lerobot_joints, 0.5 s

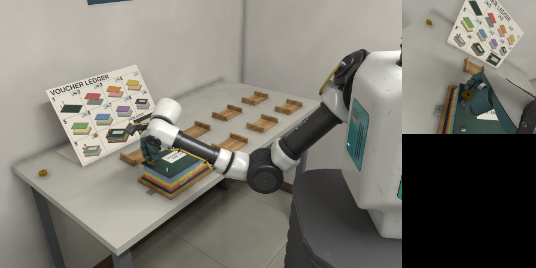R joints 33 5 85 -23 -90 44, 567 -347 91, 0 0 -100, 62 -78 0, 23, tips 16 27 124, 24 66 125, 6 65 125, -10 40 66, -21 39 59. Torso joints 333. Base. Camera 295 556 651, 11 -89 -45, -99 -11 -2
{"j1.pos": 33.3, "j2.pos": 5.3, "j3.pos": 85.4, "j4.pos": -23.2, "j5.pos": -90.4, "j6.pos": 44.4, "grip.pos": 24, "thumb_x.pos": 15.5, "thumb_y.pos": 27.3, "thumb_z.pos": 124.0, "index_x.pos": 23.6, "index_y.pos": 65.8, "index_z.pos": 125.1, "middle_x.pos": 5.9, "middle_y.pos": 65.4, "middle_z.pos": 125.0, "ring_x.pos": -10.0, "ring_y.pos": 40.5, "ring_z.pos": 65.5, "little_x.pos": -21.2, "little_y.pos": 39.3, "little_z.pos": 59.2, "t1.pos": 332.6, "forward.pos": 0.0, "left.pos": 0.0, "turn_left.pos": 0.0}

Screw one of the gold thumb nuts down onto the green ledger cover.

{"j1.pos": 39.3, "j2.pos": 2.0, "j3.pos": 73.5, "j4.pos": -34.4, "j5.pos": -97.5, "j6.pos": 66.4, "grip.pos": 4, "thumb_x.pos": 17.4, "thumb_y.pos": 54.2, "thumb_z.pos": 114.0, "index_x.pos": 21.6, "index_y.pos": 52.6, "index_z.pos": 120.7, "middle_x.pos": 5.4, "middle_y.pos": 53.1, "middle_z.pos": 119.8, "ring_x.pos": -10.2, "ring_y.pos": 40.4, "ring_z.pos": 62.2, "little_x.pos": -20.4, "little_y.pos": 39.7, "little_z.pos": 55.8, "t1.pos": 332.6, "forward.pos": 0.0, "left.pos": 0.1, "turn_left.pos": 0.0}
